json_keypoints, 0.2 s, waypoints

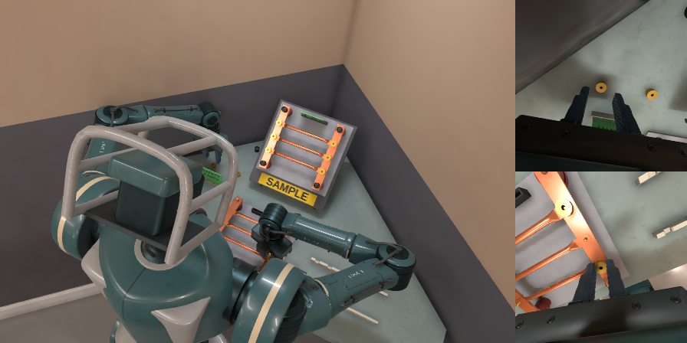R 304 -96 68, 1 1 -100, -26 -96 -1, 18. L 555 255 53, 1 0 -100, 0 -100 0, 38. Base. Camera -228 -315 1178, 56 28 -78, 47 -88 2
{"right": {"points": [303.2, -97.3, 187.5, 308.9, -77.8, 67.7, 298.9, -114.3, 67.3]}, "left": {"points": [554.7, 254.8, 173.2, 555.4, 225.9, 53.2, 555.5, 283.7, 53.2]}, "base": [0.0, 0.0, 0.000]}

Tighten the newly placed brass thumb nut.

{"right": {"points": [303.3, -97.7, 186.6, 311.7, -89.9, 66.7, 297.4, -104.0, 66.4]}, "left": {"points": [555.0, 255.0, 173.0, 555.6, 226.1, 53.0, 555.7, 283.9, 53.0]}, "base": [-0.1, 0.0, 0.000]}
